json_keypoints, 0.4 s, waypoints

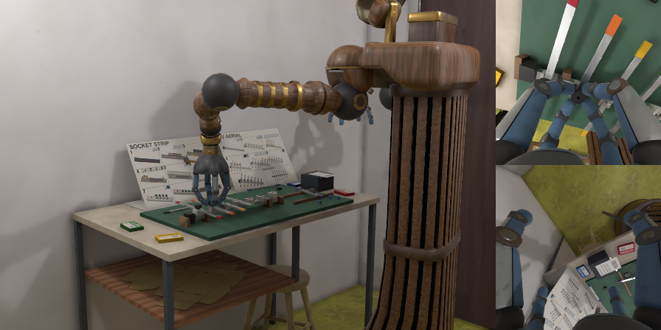R 450 -677 318, 0 0 -100, 0 100 0, 195, tips 0 -110 179, 109 0 179, 0 109 179, -109 0 179. L 580 322 89, 0 0 -100, 77 -64 0, 26, tips 0 22 178, 22 0 178, -1 -23 178, -23 1 179. Base. Camera -612 1918 573, 53 -83 -17, -84 -54 0
{"right": {"points": [450.4, -677.7, 437.9, 450.1, -785.2, 317.7, 450.3, -569.8, 318.2], "thumb": [0.0, -109.6, 178.9], "index": [109.4, 0.0, 179.0], "middle": [0.0, 109.4, 179.0], "ring": [-109.4, 0.0, 179.0]}, "left": {"points": [580.6, 322.2, 208.7, 597.7, 307.5, 88.7, 562.7, 336.9, 88.8], "thumb": [0.0, 22.4, 177.9], "index": [22.4, 0.0, 178.1], "middle": [-0.5, -22.8, 178.3], "ring": [-22.6, 0.7, 178.5]}, "base": [0.0, 0.0, 0.000]}

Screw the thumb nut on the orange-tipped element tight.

{"right": {"points": [450.4, -677.6, 438.0, 450.2, -785.2, 317.9, 450.3, -569.8, 318.1]}, "left": {"points": [580.7, 323.0, 208.9, 604.0, 307.3, 88.8, 556.6, 338.6, 89.0], "thumb": [0.0, 28.5, 178.4], "index": [28.9, 0.0, 178.6], "middle": [-0.3, -28.3, 178.8], "ring": [-27.9, -0.3, 178.9]}, "base": [0.0, -0.1, 0.000]}
